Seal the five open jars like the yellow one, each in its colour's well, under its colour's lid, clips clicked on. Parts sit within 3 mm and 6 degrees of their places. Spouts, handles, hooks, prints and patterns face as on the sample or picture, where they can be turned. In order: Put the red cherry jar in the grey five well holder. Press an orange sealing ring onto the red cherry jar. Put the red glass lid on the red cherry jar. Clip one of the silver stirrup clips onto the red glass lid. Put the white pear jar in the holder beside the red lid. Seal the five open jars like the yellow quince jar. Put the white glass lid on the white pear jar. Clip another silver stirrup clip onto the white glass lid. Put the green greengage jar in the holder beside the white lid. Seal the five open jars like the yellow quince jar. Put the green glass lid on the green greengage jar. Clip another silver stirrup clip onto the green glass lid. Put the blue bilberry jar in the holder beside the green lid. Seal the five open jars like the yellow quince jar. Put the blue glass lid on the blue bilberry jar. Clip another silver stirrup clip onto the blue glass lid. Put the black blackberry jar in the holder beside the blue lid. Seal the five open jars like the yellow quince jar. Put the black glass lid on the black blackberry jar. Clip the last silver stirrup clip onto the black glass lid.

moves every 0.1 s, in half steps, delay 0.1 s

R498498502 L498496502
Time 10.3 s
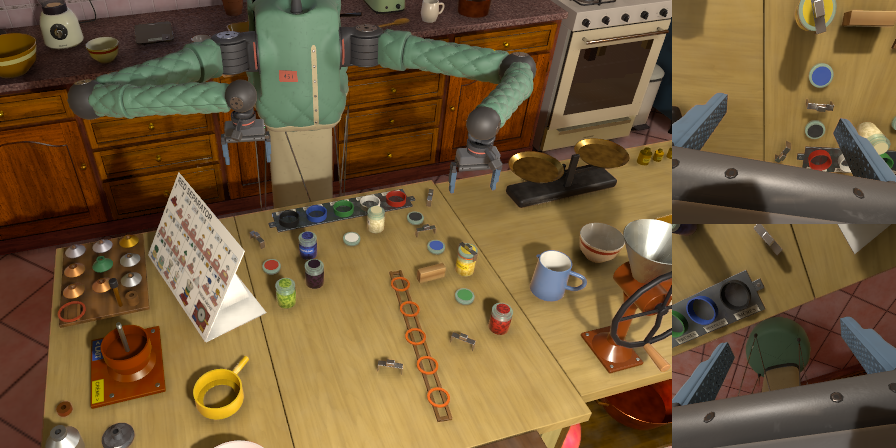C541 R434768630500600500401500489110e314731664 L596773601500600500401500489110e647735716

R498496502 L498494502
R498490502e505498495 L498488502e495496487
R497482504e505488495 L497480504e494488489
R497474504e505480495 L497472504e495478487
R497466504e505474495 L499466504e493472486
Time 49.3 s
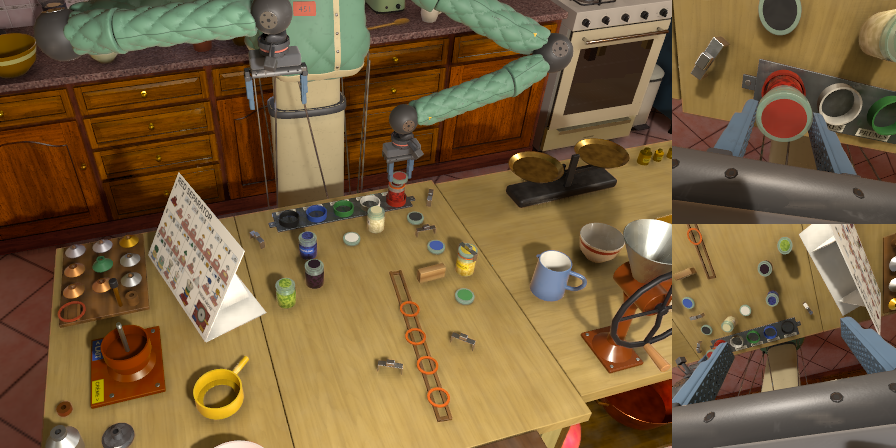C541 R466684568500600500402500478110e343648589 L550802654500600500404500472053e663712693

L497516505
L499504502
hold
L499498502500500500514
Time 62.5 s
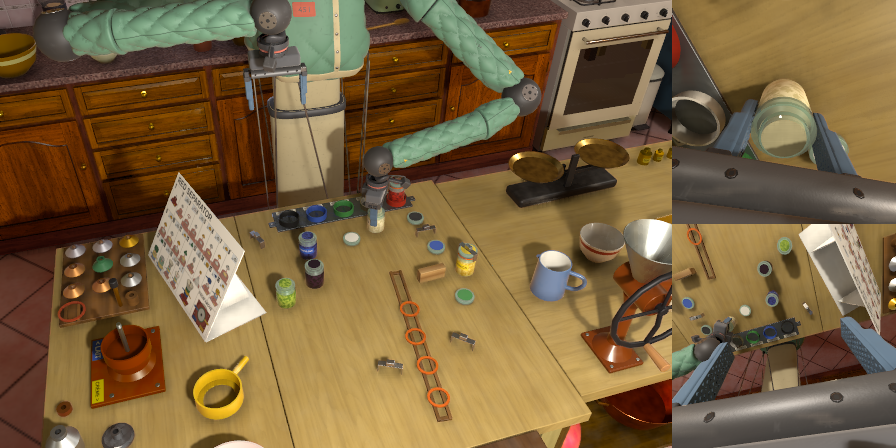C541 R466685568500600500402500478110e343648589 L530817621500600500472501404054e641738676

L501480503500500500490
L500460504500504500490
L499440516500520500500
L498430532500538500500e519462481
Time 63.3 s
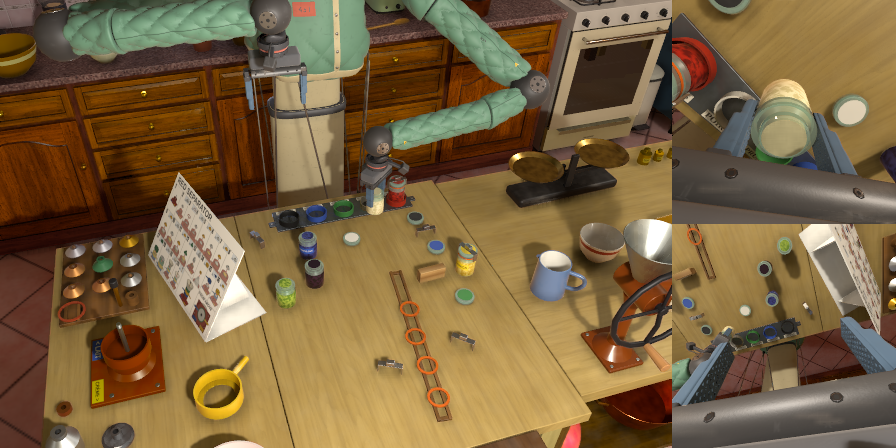C541 R466685568500600500402500478110e343648589 L530804631500600500433500426054e647728673

L495504552500566500500
L497504546500558500500
L496502536500544500500
L499500523500530500500
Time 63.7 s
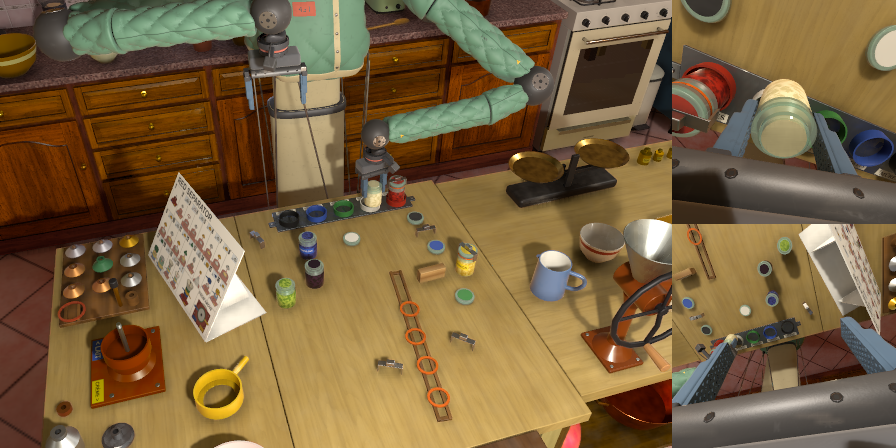C541 R466685568500600500402500478110e343648589 L529805641500600500407500463054e648726672

L500498512
hold
hold
L501498503500500500500
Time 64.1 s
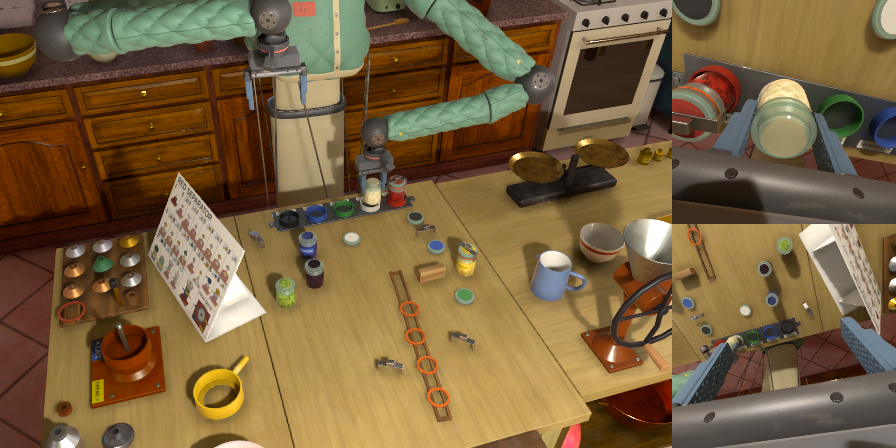C541 R466685568500600500402500478110e343648589 L529806643500600500404500472054e648725672

L500498504
L496504517500502500500
L493512529e494506498
L493524529500502500500
L495530518500502500500
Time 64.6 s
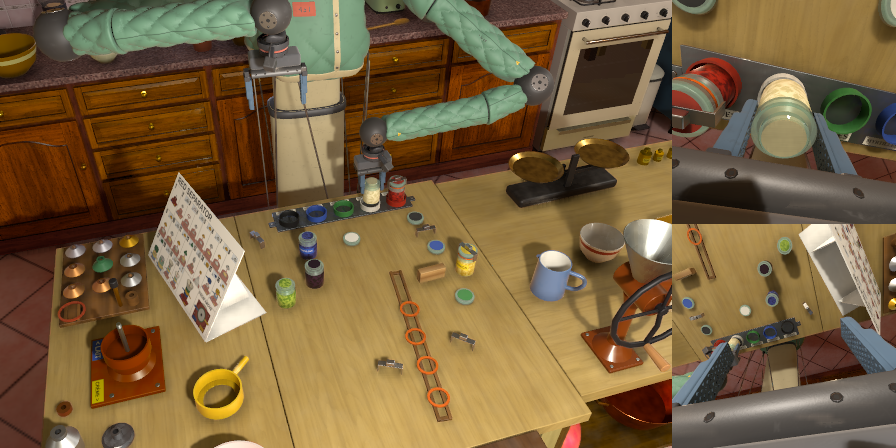C541 R466685568500600500402500478110e343648589 L528809647500600500404500473054e647727673

L498532511
L500528504
L502516501
L502506501500500500509
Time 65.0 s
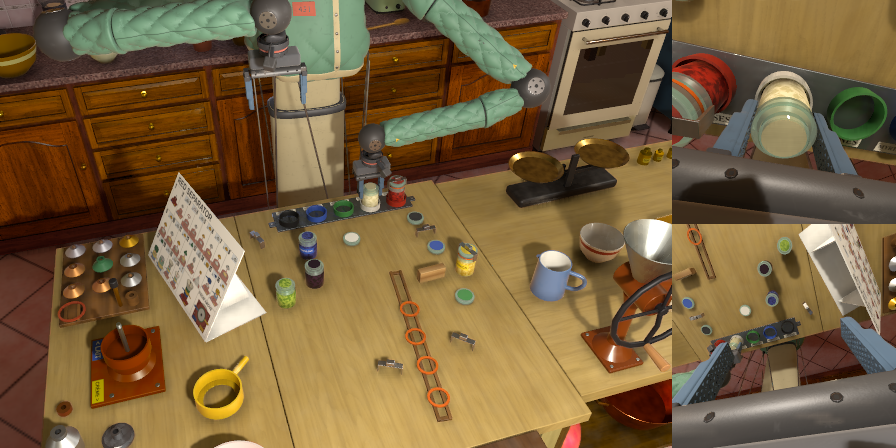C541 R466685568500600500402500478110e343648589 L527815648500600500403500474054e646730674

hold
L501498503500500500517
hold
hold
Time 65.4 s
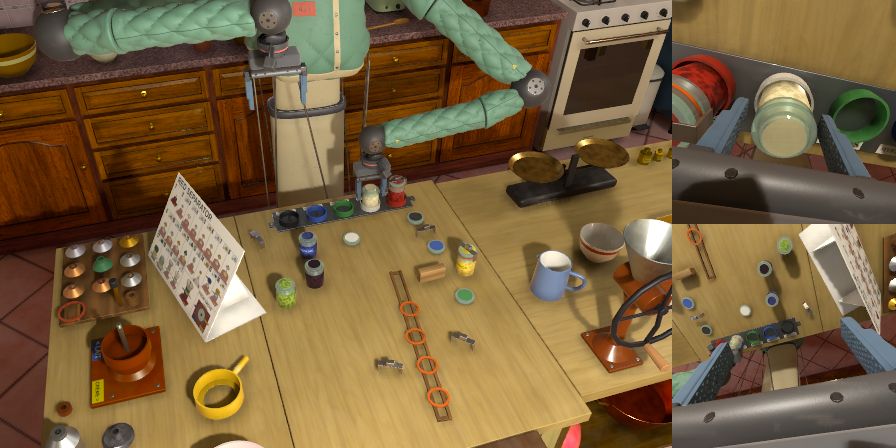C541 R466685568500600500402500478110e343648589 L527815648500600500403500474071e646730674

hold
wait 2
L499478502
L500456500e504482486
L503430488e510468478
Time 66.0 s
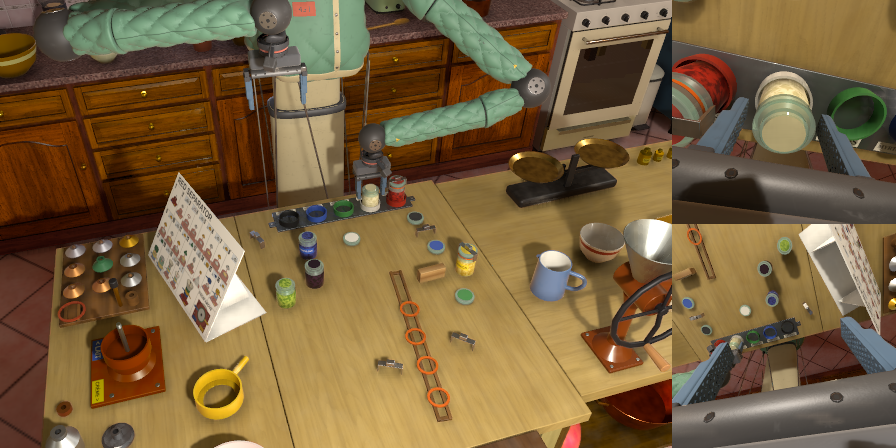C541 R466685568500600500402500478110e343648589 L527812648500600500403500474071e646729674

L507418467e512458470
L516444427500502500500e507458464
L522482391500504500500e499464457
L525502371500504500500e491470454
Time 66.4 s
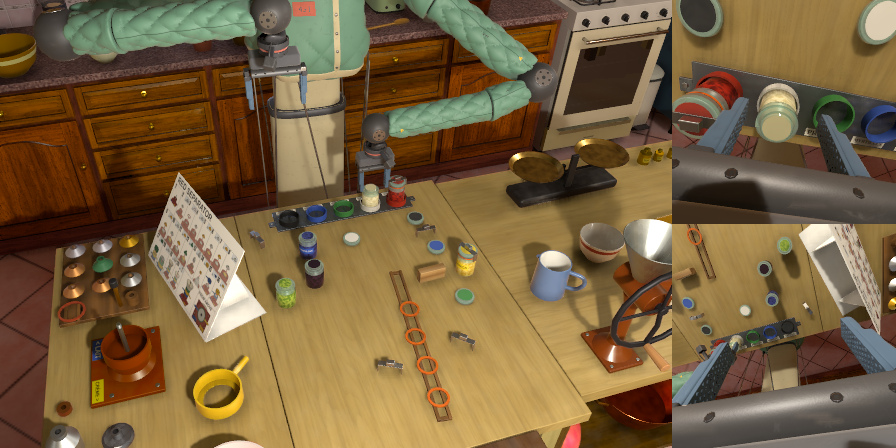C541 R466685568500600500402500478110e343648589 L530800633500600500403500475071e649720667

L526508370e487476454
L526510370498504499500e482480453
L525510371e479486451
L525508371500504500500e476486449
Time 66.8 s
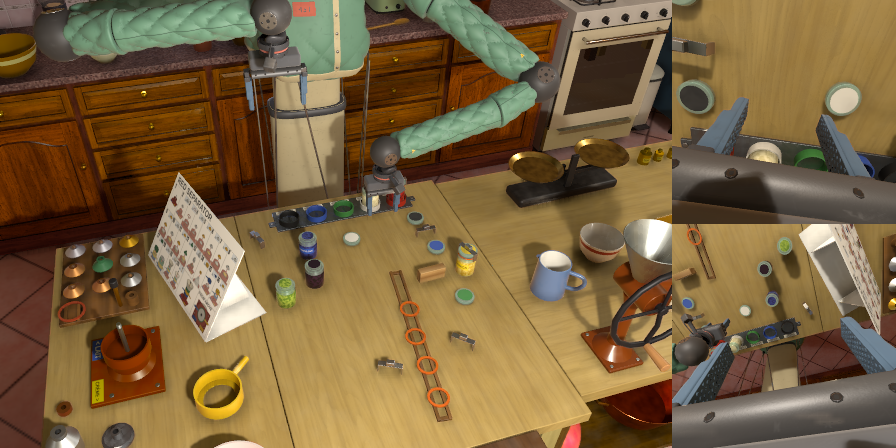C541 R466685567500600500402500478110e343648589 L536803605500600500403500478071e646716658

L527508372e473490449
L527510372497504501500e467492448
L527510368497504501500e463492446
L527508368e456496443
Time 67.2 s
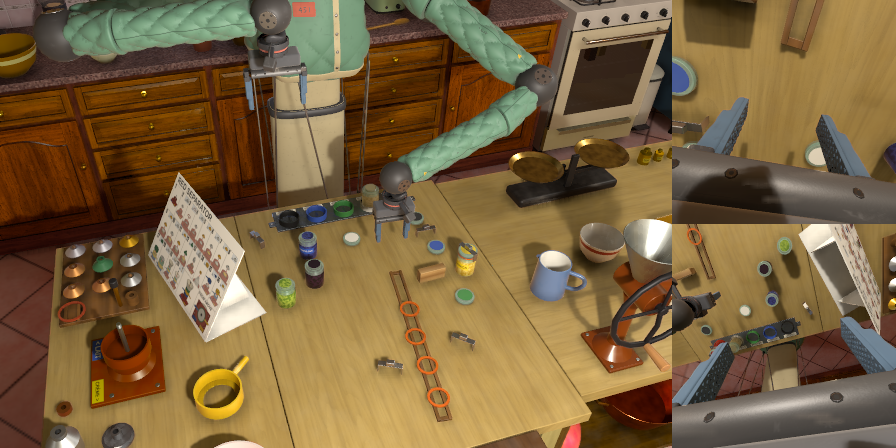C541 R466685568500600500402500478110e343648589 L541805577500600500402500480071e640713647

L527510372498502499500e451500443
L527510372498504499500e447502442
L526510374e442502439
L523514386498504499500
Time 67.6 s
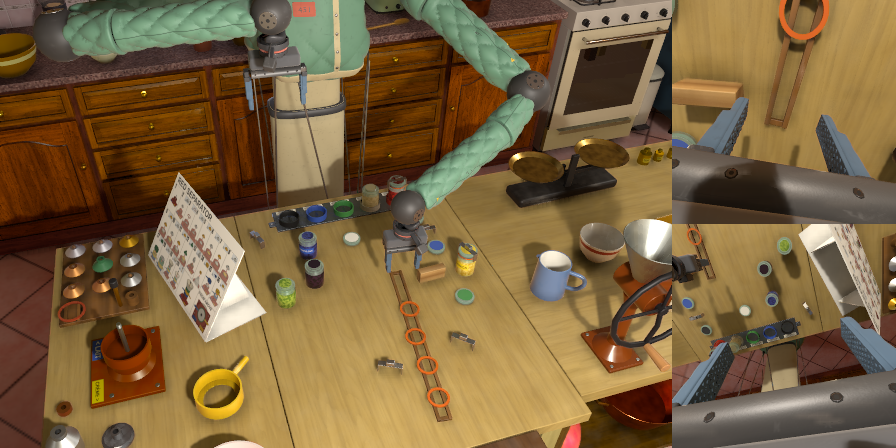C541 R465685567500600500402500478110e343648589 L547808550500600501402500482071e631713636

L519522403
L514530438
L508534472
L505522496
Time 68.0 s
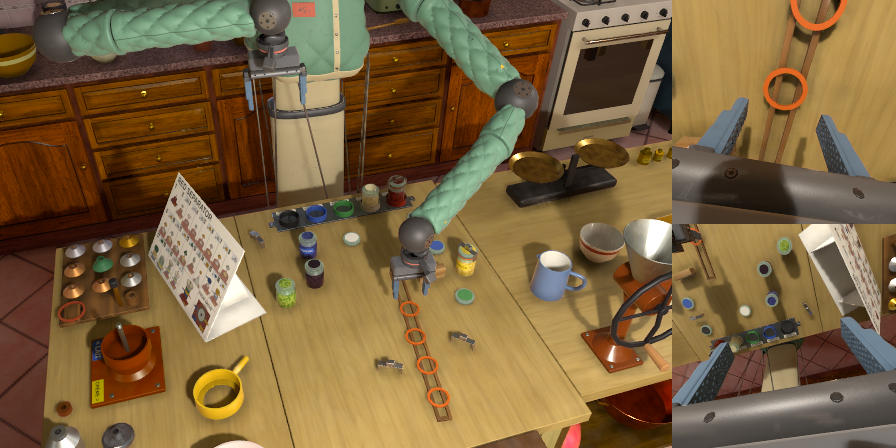C541 R465685567500600500402500478110e343648589 L550814535500600501401501483071e622715630

hold
hold
hold
L498518496499502502500
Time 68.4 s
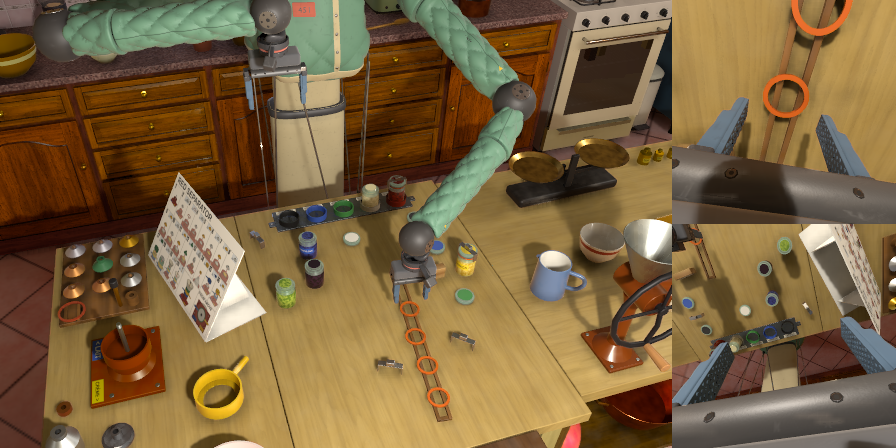C541 R466685568500600500402500478110e343648589 L550815535501600500401501483071e622716630

L495538492e465522485
L496546495500502500500e460524484
L499542497500502500500e464522486
L502524501e473518490
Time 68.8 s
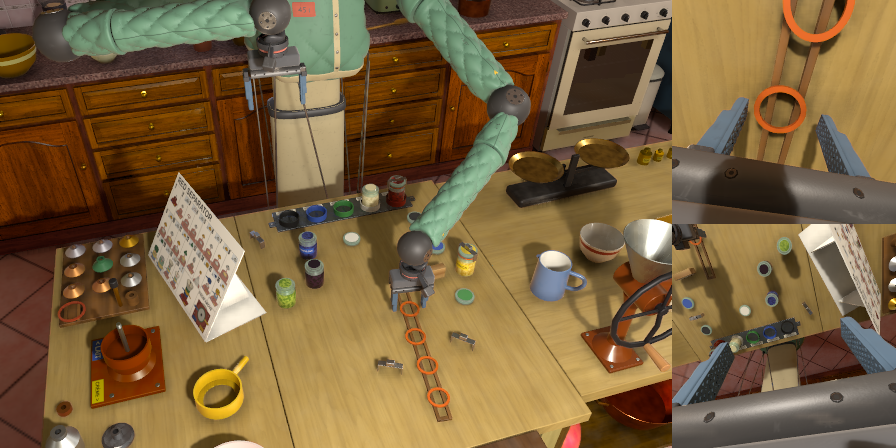C541 R465685567500600500402500478110e343648589 L549824533500600500401500485071e617719629

L501506503500500500471
hold
hold
hold
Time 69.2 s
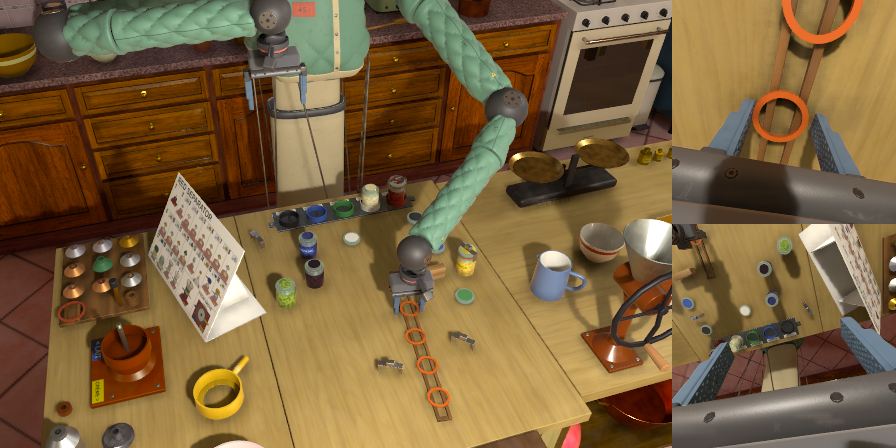C541 R465685568500600500402500478110e343648589 L549825533500600500401500485041e617720629

hold
L502496501500500500497
hold
hold
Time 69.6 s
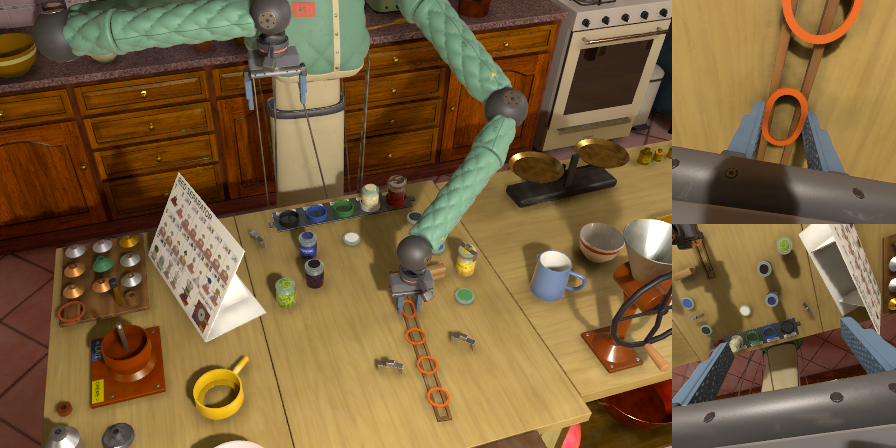C541 R465685567500600500402500478110e343648589 L549825533500600500401500485039e617720629

L501494506
L499482513
L497468527
L491458558500498500503
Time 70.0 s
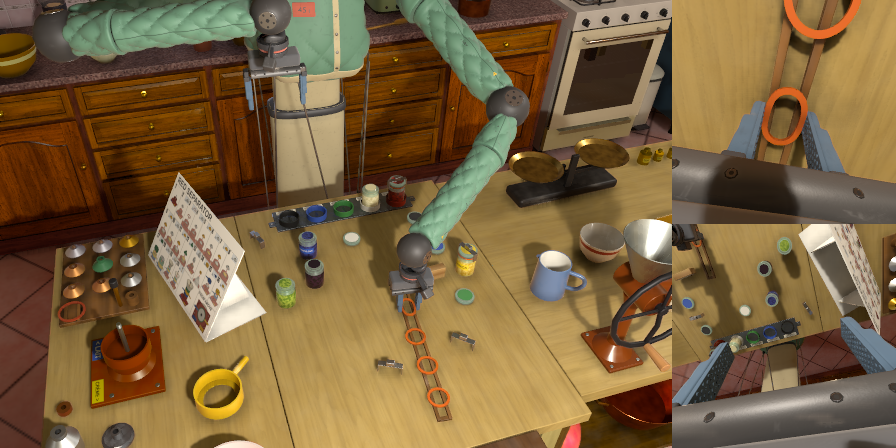C541 R465685567500600500402500478110e343648589 L548822535500600500401500485039e619719630

L484456592
L481460616500496500500e550492541
L479464626500496500497e549492543
L478466631500496500500e545496545
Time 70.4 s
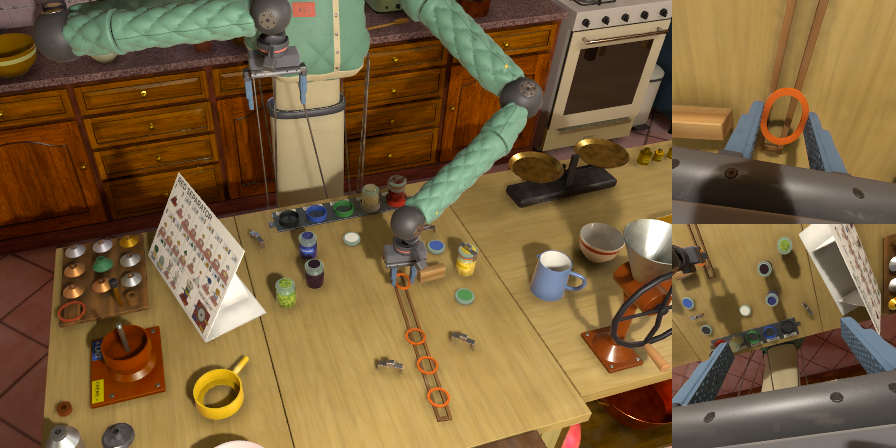C541 R465685568500600500402500478110e343648589 L544814557500600499402500483039e632716639

L475468631502496501500e540500545
L477468632502494501500e536500544
L477470632e533504545
L476468634502496501500e531504544
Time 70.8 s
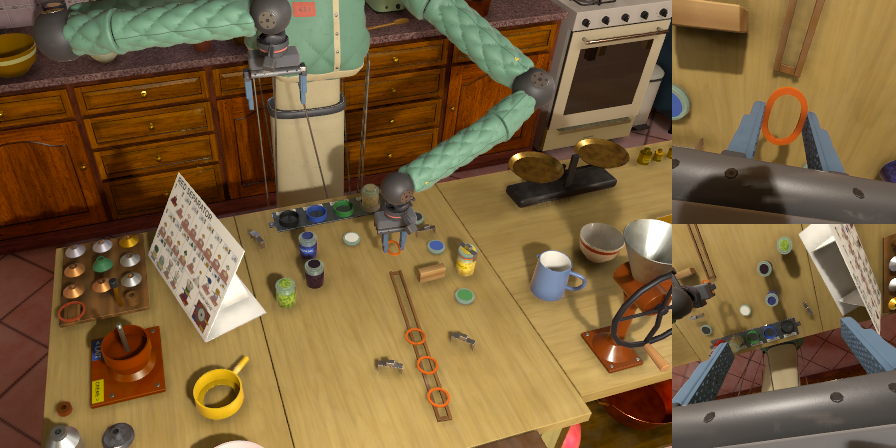C541 R465685568500600500402500478110e343648589 L539807585500600499402500479039e641715650

L477468632502496501503e526504541
L477466632502494501500e525504539
L478468635e520506539
L475468631500496500500e517510537
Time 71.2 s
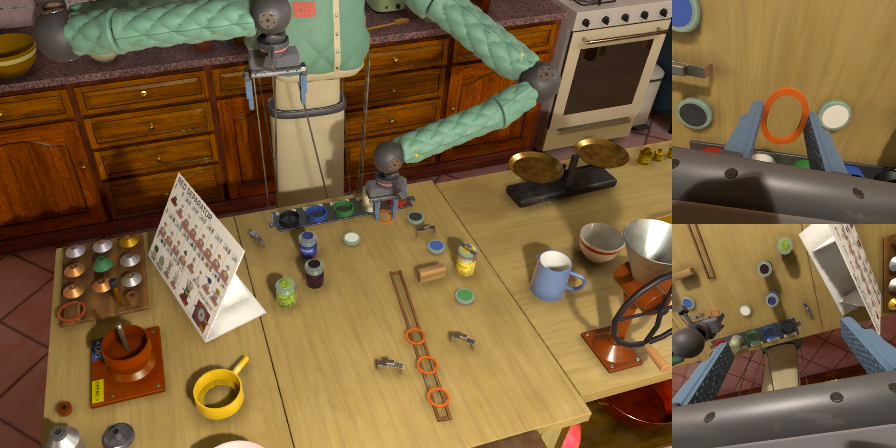C541 R466685568500600500402500478110e343648589 L534800612500600500403500476042e647716660

L478468628501496498497e512512534
L477476625503496499500e507518533
L480488609502496501509e505520529
L488508575e500520522
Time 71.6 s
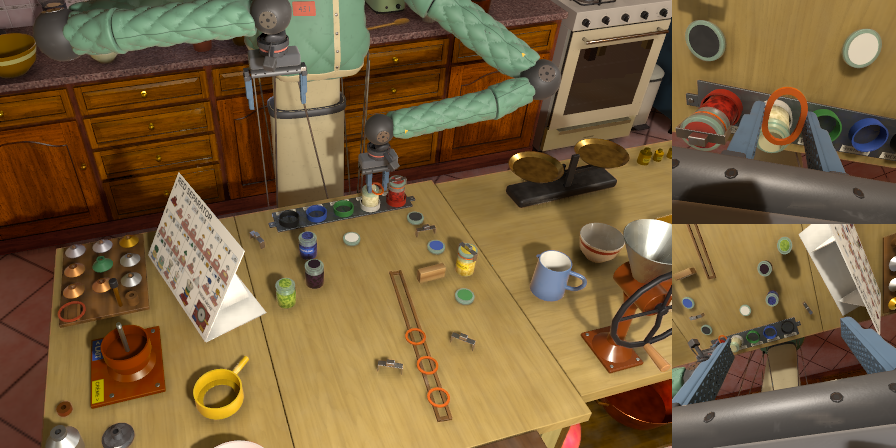C541 R466685568500600500402500478110e343648589 L530796637500600500404500473040e650719668

L494522543500498500500e497518512
L496516517
hold
hold
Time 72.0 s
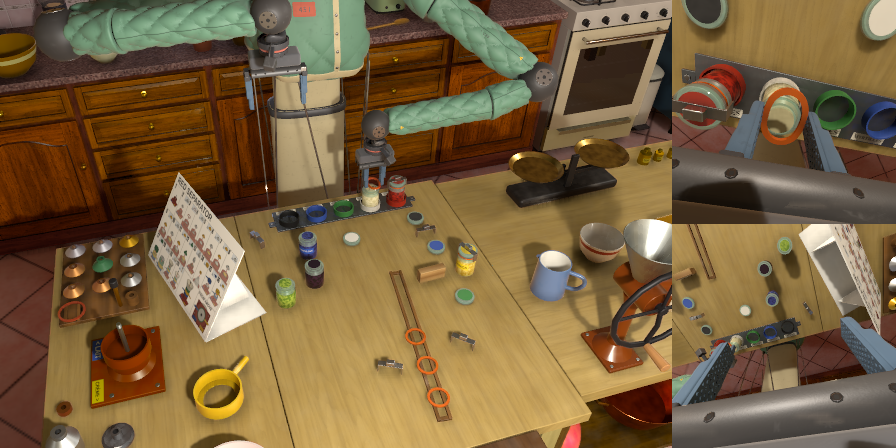C541 R466685568500600500402500478110e343648589 L529799642500600500404500472041e649722670

hold
L501498503
hold
hold
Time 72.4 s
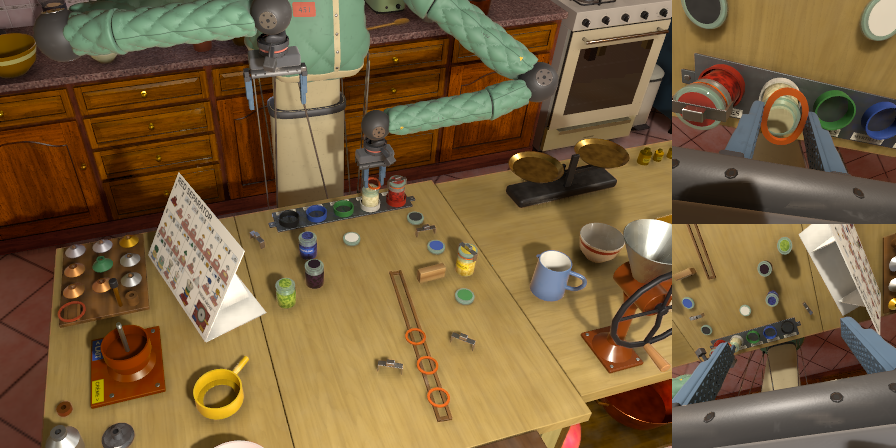C541 R466685568500600500402500478110e343648589 L529799642500600500404500472041e649722670

hold
L494508520
L491516537
L493526533
L497530519
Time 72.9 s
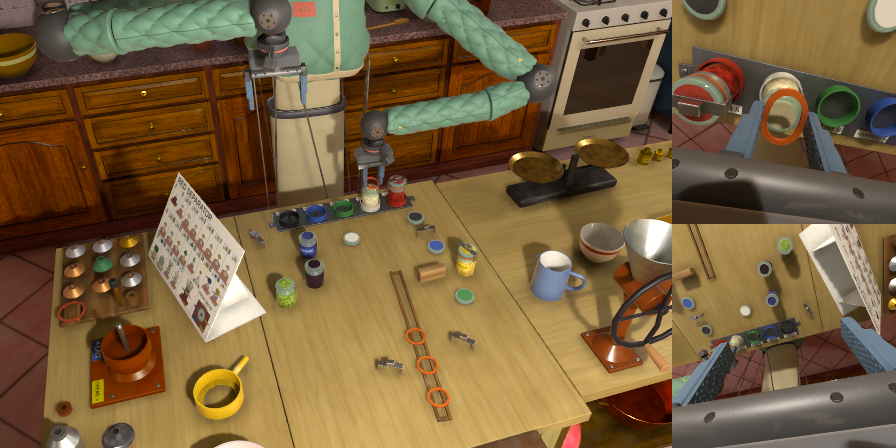C541 R466685568500600500402500478110e343648589 L528801647500600500404500472041e649725672

L498524511
L498510503500500500521
L500500500
hold
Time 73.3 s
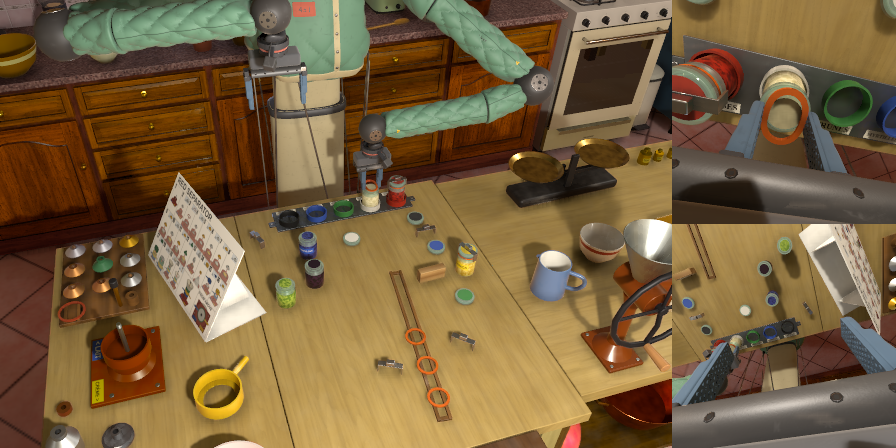C541 R466685568500600500402500478110e343648589 L527806648500600500404500472044e648727673

hold
hold
hold
L500482500
L495466492e500484481
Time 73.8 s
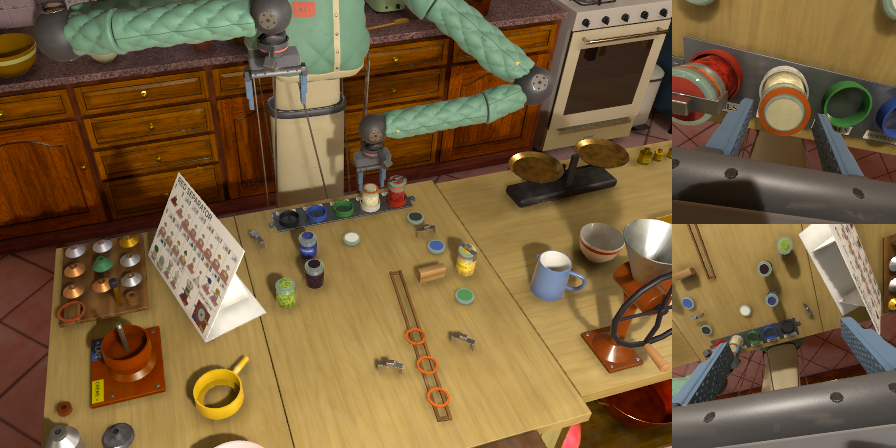C541 R466685568500600500402500478110e343648589 L527805648500600500404500472062e648726673

L485462467e490484460
L475470439500500500509e474490443
L465496414e461502435
L457518397e448512429
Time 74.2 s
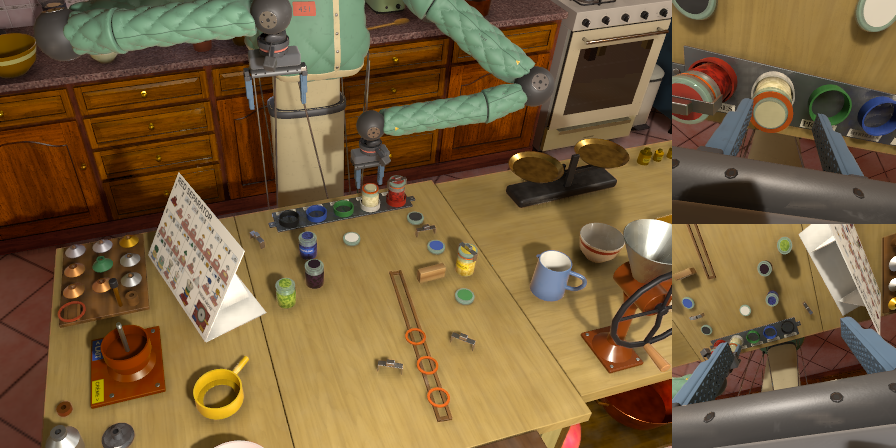C541 R466685568500600500402500478110e343648589 L524799639500600500404500472062e643725663

L455534393e441518429
L458536399e441518436
L463542412e445516446
L472544432
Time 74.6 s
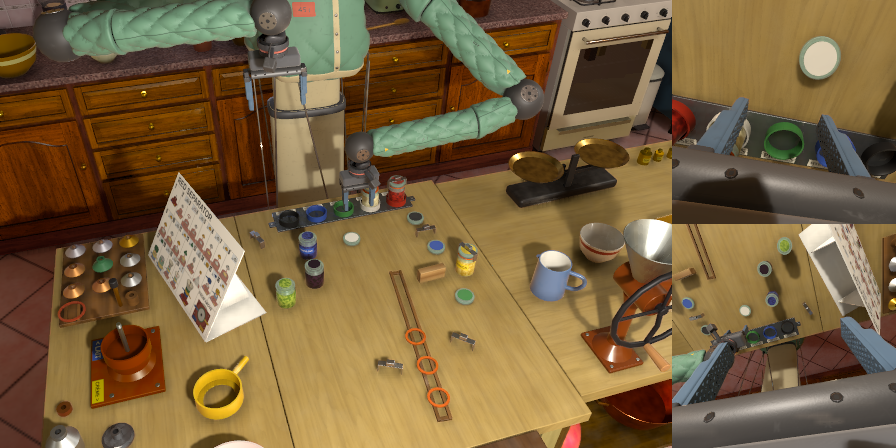C541 R465685567500600500402500478110e343648589 L514806616500600501404500472071e632729650

L484540459
L491532480
L498518496
L502506501
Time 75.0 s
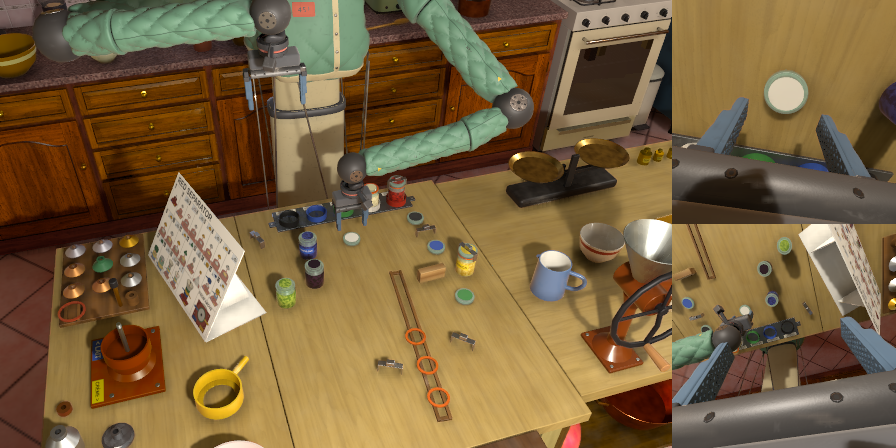C541 R465685568500600500402500478110e343648589 L511815608500600500404500472071e627732648

hold
hold
hold
hold
L503496502
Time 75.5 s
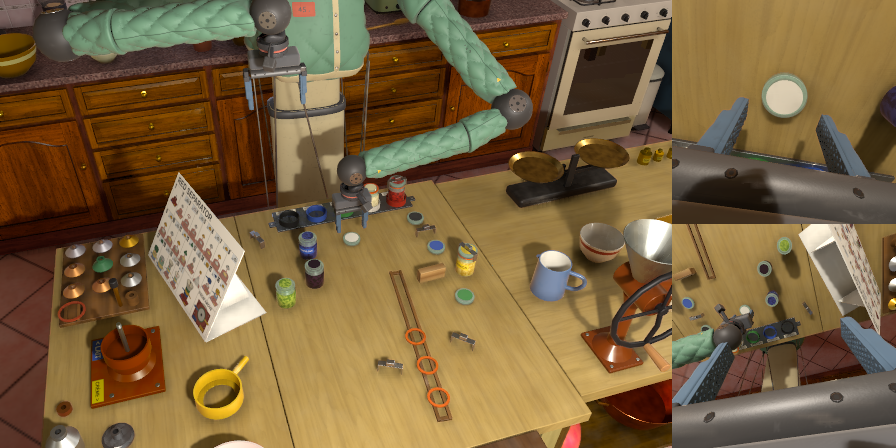C541 R465685568500600500402500478110e343648589 L511815608500600500404500472071e627732648

hold
hold
hold
L503518499
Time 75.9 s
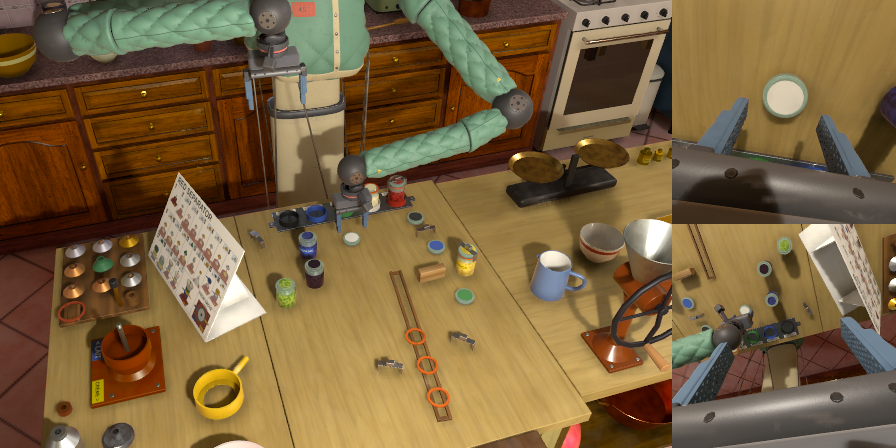C541 R465685568500600500402500478110e343648589 L511815608500600500404500472071e627732648

L503540495
L502550497
L501542498500500500460
L502526501500500500460e490506496
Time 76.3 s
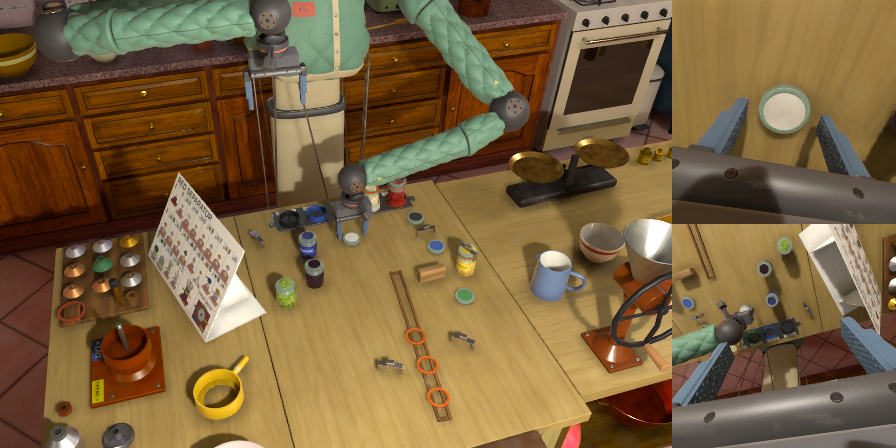C541 R465685568500600500402500478110e343648589 L512824607500600500404500472071e625735649

L502506501500500500460
L502498501498500499460
L501494503498500499490
L501480506499500502490
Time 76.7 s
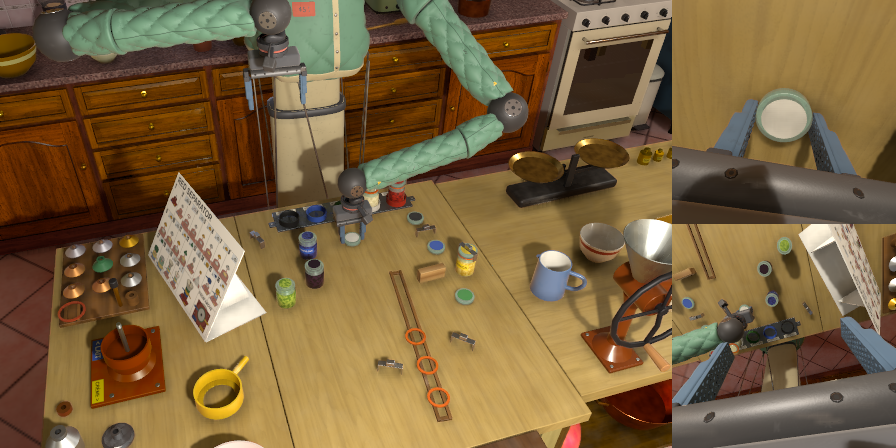C541 R465685568500600500402500478110e343648589 L512825607501600500404501472053e625735649

L503460507499500502490
L510436518500500500500
L518418535e532466502
L531414563e548460518
